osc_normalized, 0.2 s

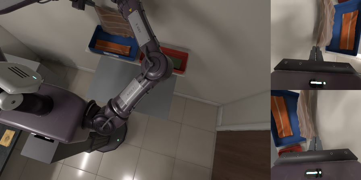R 682 -147 1372, 52 22 -83, 85 0 53, 2. L 679 86 1371, 51 -31 -80, -85 -1 -53, 2. Base. Camera 62 -351 2041, 27 8 -96, 28 -96 0

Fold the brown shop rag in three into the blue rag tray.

[0.046, -0.001, -0.034, 0.000, 0.000, 0.000, 0.95, 0.050, -0.002, -0.035, 0.008, -0.022, -0.001, 0.95, 0.000, 0.000, 0.000]
